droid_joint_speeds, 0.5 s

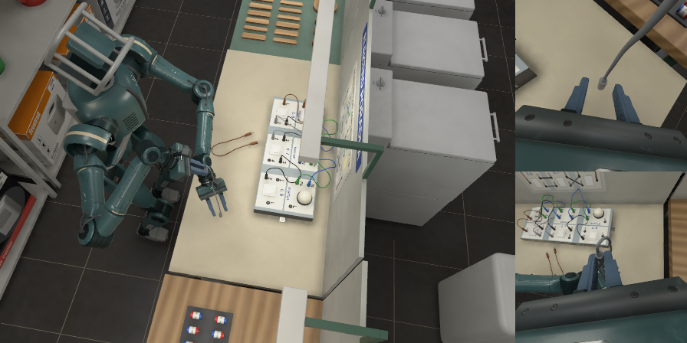R joints 92 68 -54 125 -96 85 38, 449 -241 407, 67 22 -71, 32 -95 1, 12. L joints 71 -8 -96 72 -139 40 44, 488 -249 91, 43 -61 -66, -81 -58 1, 40. Torso joints 408. Base. Camera 697 -827 1572, -5 47 -88, 99 17 3

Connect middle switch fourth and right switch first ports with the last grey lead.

[0.00, 0.00, 0.00, 0.00, 0.00, 0.00, 0.00, 1.00, 0.00, -0.03, 0.00, -0.06, 0.02, -0.02, -0.03, 1.00, 0.000, 0.000, 0.000, 0.000]
